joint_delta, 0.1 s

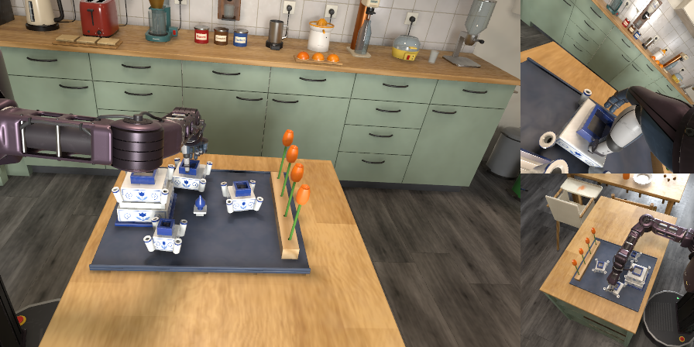R joints 91 31 -105 95 88 -39 2, 520 8 948, 0 0 -100, 46 89 0, 60, tips 13 3 105, 20 75 105, 5 75 105, -8 34 56, -18 33 50. Torso joints 687. Base. Camera 294 -925 1534, 37 76 -54, 92 -38 9

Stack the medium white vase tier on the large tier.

R483497495492485513500494t500504500i500498500m500497500r500500499l500500500 B500500500
